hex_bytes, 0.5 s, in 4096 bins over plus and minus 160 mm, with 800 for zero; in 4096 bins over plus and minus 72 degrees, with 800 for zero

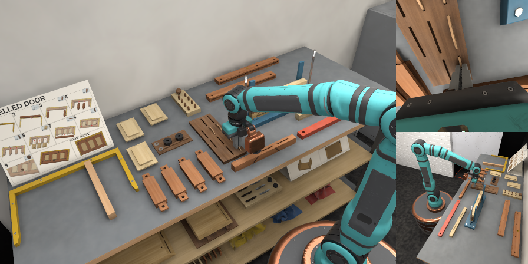R 87 884 915, 0 100 0, 88 0 48, 3. Base. Camera 915, -5 66 75, 100 8 0

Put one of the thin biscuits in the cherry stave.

80280A73680480A80FFFF800800800
